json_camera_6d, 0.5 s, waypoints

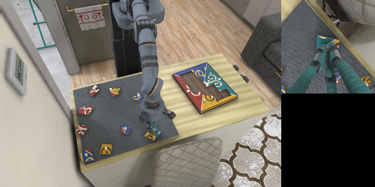R 59 184 941, 5 72 69, 31 65 -70, 11. Base. Camera 921, 0 -59 -81
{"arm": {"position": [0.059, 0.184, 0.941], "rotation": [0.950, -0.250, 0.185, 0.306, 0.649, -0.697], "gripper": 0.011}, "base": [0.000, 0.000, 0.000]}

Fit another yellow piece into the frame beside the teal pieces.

{"arm": {"position": [0.140, 0.115, 0.952], "rotation": [0.854, -0.408, 0.322, 0.516, 0.588, -0.623], "gripper": 0.000}, "base": [0.000, 0.000, 0.000]}
